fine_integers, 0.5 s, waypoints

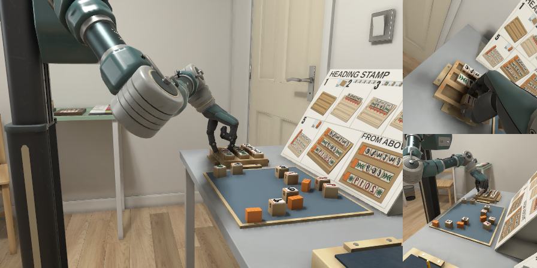R 430 -67 37, -1 3 -100, 100 -1 -1, 15, tips 15 25 124, 15 67 125, 7 45 63, -10 43 56, -22 42 51. Base. Camera 196 -936 263, 19 96 -20, 98 -19 0
42970,-6721,3740,-22210,-21906,-224,1525,1521,2533,12424,1514,6659,12538,693,4458,6275,-1028,4281,5580,-2187,4174,5106,0,0,0

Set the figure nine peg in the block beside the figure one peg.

43077,-6957,6202,-22209,-21911,-235,1708,1527,2384,12432,1513,6863,12534,643,4238,7028,-1025,4099,6169,-2129,3949,5477,5,5,0
